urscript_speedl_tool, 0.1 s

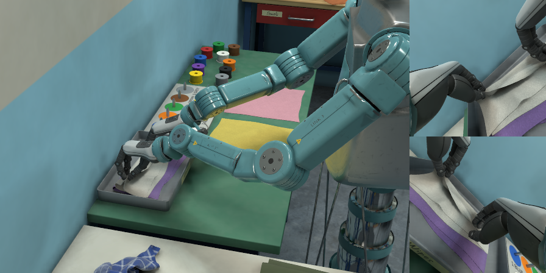R -107 888 1450, -17 98 3, -97 -18 15, 17, tips 15 31 124, 21 63 126, 4 63 125. L -183 862 1312, -36 93 12, 88 38 -30, 0, tips 13 -38 125, 22 -50 126, 4 -50 126. Base. Camera 917, 1 49 87, 100 -2 0

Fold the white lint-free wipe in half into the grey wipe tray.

speedl(in_tool([0.001, -0.004, 0.016, 0.00, 0.00, 0.00]), a=5) # right
rq_move(209) # right
set_thumb([0.000, 0.000, 0.000]) # right
set_index([0.000, 0.000, 0.000]) # right
set_middle([0.000, 0.000, 0.000]) # right
speedl(in_tool([0.000, 0.000, 0.000, 0.00, 0.00, 0.00]), a=5) # left
rq_move(255) # left
set_thumb([0.000, 0.000, 0.000]) # left
set_index([0.000, 0.000, 0.000]) # left
set_middle([0.000, 0.000, 0.000]) # left
set_base([0.000, 0.000, 0.00])
